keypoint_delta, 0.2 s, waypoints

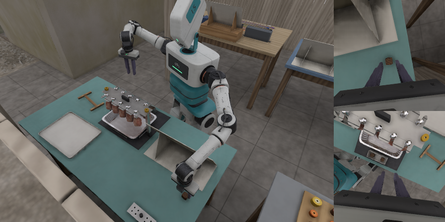R -251 787 1185, 0 100 0, -94 0 35, 33. L 89 1022 438, 8 99 9, 76 0 -65, 46. Base. Camera 1091, 0 70 71, 100 1 0

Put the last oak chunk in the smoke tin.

L500515502 B500500500
